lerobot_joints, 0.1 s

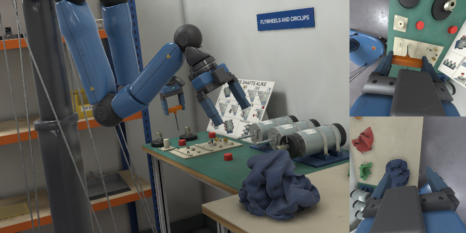R joints 12 6 125 0 -105 33, 506 -306 329, 43 -9 -90, -65 -72 -24, 94. L joints 74 0 110 1 -102 54, 188 578 196, 5 13 -99, 79 60 12, 75. Torso joints 823. Camera 595 -1547 562, -19 97 -18, 98 17 -11
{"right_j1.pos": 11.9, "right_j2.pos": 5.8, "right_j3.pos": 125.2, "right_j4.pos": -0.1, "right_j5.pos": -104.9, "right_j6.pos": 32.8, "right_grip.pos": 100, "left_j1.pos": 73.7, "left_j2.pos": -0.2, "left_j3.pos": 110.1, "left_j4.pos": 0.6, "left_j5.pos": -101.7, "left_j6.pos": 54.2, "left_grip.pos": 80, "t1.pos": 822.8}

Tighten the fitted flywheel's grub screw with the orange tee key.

{"right_j1.pos": 11.9, "right_j2.pos": 5.8, "right_j3.pos": 125.3, "right_j4.pos": -0.1, "right_j5.pos": -105.0, "right_j6.pos": 32.9, "right_grip.pos": 100, "left_j1.pos": 64.8, "left_j2.pos": -3.5, "left_j3.pos": 115.3, "left_j4.pos": 1.0, "left_j5.pos": -101.7, "left_j6.pos": 65.1, "left_grip.pos": 69, "t1.pos": 822.8}
